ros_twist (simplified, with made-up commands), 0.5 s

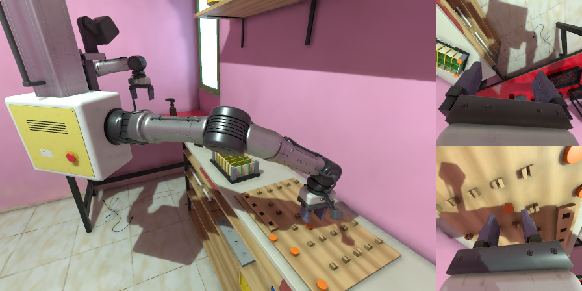R 39 -840 64, 0 0 -100, -49 87 0, 42. L 449 12 336, 0 0 -100, 0 100 0, 94. Base. Camera -544 -677 557, 88 23 -41, 25 -97 -1

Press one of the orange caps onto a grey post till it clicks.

right_twist: {linear: {x: 0.000, y: -0.002, z: -0.072}, angular: {x: 0.00, y: 0.01, z: 0.01}}
right_gripper: {position: 0.042}
left_twist: {linear: {x: 0.000, y: 0.000, z: 0.000}, angular: {x: 0.00, y: 0.00, z: 0.00}}
left_gripper: {position: 0.094}
cmd_vel: {linear: {x: 0.000, y: 0.000}, angular: {z: 0.000}}
